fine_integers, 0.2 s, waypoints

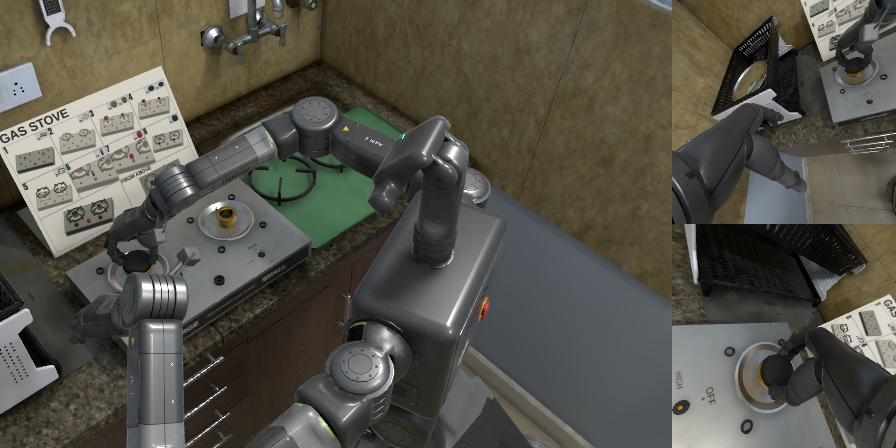R 598 61 942, 0 0 -100, 90 43 0, 48, tips 15 14 124, 23 77 125, 6 77 125, -10 43 56, -22 41 51. L 395 310 1111, 0 0 -100, -100 0 0, 96, tips 15 12 123, 21 -106 124, 4 -106 125, -13 -107 122, -28 -104 102. Base. Camera -129 724 2039, 27 -63 -72, -89 -45 6
59774,6081,94208,16816,26513,0,4821,1512,1379,12439,2350,7721,12548,602,7678,12523,-995,4302,5567,-2173,4139,5077,39530,30965,111093,22201,-22186,-2,9600,1507,1201,12308,2108,-10566,12424,400,-10619,12530,-1252,-10691,12154,-2811,-10438,10222,0,0,0

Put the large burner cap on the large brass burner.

59782,6146,93681,16815,26513,-6,3330,1605,3180,12182,2254,6777,12423,596,6731,12303,-1026,4245,5584,-2107,4056,5133,39510,30975,111096,22205,-22191,-4,9600,1507,1201,12308,2108,-10566,12423,400,-10619,12530,-1252,-10691,12154,-2811,-10438,10222,-4,-7,0
